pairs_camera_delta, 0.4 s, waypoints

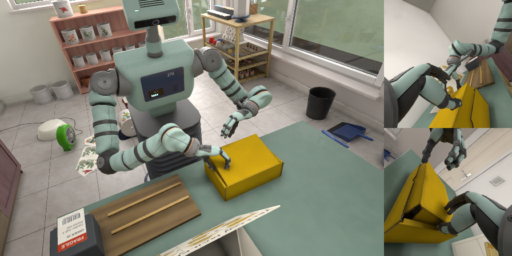R 96 134 793, 40 79 48, 91 -28 -30, 31, tips 13 18 104, 18 64 105, 4 60 104. L 130 24 839, -44 88 19, 49 6 87, 50, tips 12 -8 104, 17 -71 105, 3 -70 105. Base. Camera 1467, -9 -79 -60

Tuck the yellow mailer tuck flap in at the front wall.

R: position x=+1 y=+2 z=+1 rotation rx=+0.0 ry=+0.4 rz=+0.4 grip=+1 thumb thumb_x=+0 thumb_y=-1 thumb_z=+0 index index_x=+0 index_y=-4 index_z=+0 middle middle_x=+0 middle_y=+1 middle_z=+1 | L: position x=+19 y=+1 z=-4 rotation rx=+8.3 ry=+12.3 rz=-7.9 grip=+1 thumb thumb_x=+0 thumb_y=+0 thumb_z=+0 index index_x=+0 index_y=+0 index_z=+0 middle middle_x=+0 middle_y=+0 middle_z=+0 | base forward=+0 left=+0 turn_left=+0.0
